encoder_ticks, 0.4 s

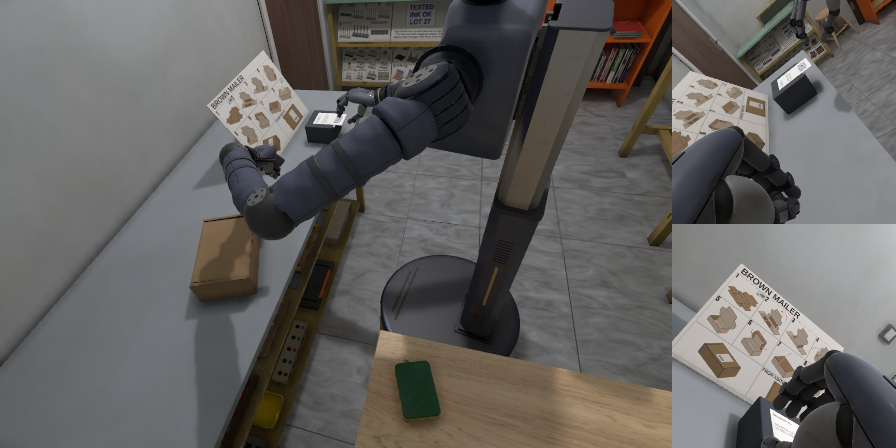R joints -15 26 -17 127 -19 -40 40, 475 -189 912, 57 5 -82, 82 7 58, 25, tips 15 27 125, 21 66 125, 4 67 125, -13 67 122, -28 69 109. L joints 60 49 -78 87 111 -43 -57, 547 146 906, 6 -20 -98, -26 94 -21, 0, tips 15 -41 124, 21 -51 126, 4 -49 125, -13 -51 122, -28 -53 109. Torso joints 753. Base. Camera -76 778 1583, 39 -56 -73, -88 -46 -12
1876,2349,1849,3498,1828,1598,2508,25,15,27,125,21,66,125,4,67,125,-13,67,122,-28,69,109,2735,2604,1161,3043,3314,1556,1396,0,15,-41,124,21,-51,126,4,-49,125,-13,-51,122,-28,-53,109,753,0,0,2048

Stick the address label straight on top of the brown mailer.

1793,2380,1968,3391,1807,1881,2571,25,15,27,125,21,67,125,4,67,125,-13,67,122,-28,69,109,2735,2604,1161,3042,3315,1556,1395,0,15,-44,123,21,-47,124,5,-48,124,-13,-51,122,-28,-53,109,753,0,0,2048
